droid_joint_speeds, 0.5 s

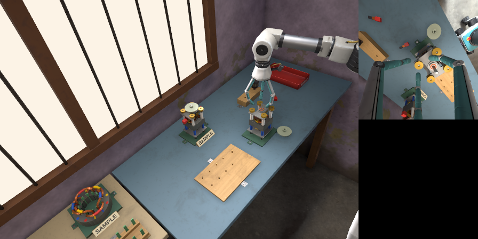R joints 101 57 -92 77 -87 95 89, 599 -352 172, 0 0 -100, -37 93 0, 55, tips 0 -30 200, 37 19 200, -25 15 200. Torso joints 313. Base. Camera 95 497 1004, 59 -43 -68, -69 -71 -15

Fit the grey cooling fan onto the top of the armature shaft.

[0.09, 0.33, 0.07, 0.42, 0.04, 0.14, -0.09, 0.74, 0.000, 0.002, 0.000, -0.032, -0.011, -0.001, 0.000, 0.000, 0.000, 0.000, 0.000, 0.000, 0.000]
